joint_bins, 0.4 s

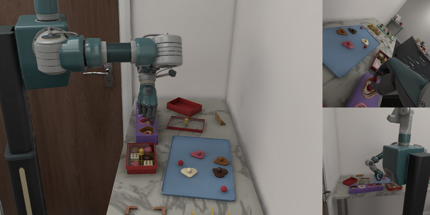R joints 91 9 -116 101 -85 102 13, 401 -22 93, 0 -1 -100, -20 -98 2, 6, tips 15 31 124, 15 60 126, 6 44 67, -10 41 59, -22 41 54. Torso joints 806. Base. Camera 97 -1210 716, 25 87 -42, 96 -27 1

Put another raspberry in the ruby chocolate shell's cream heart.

107 91 147 85 125 145 131 0 128 128 128 128 128 128 128 128 128 128 128 128 128 128 128 128 128 128 128
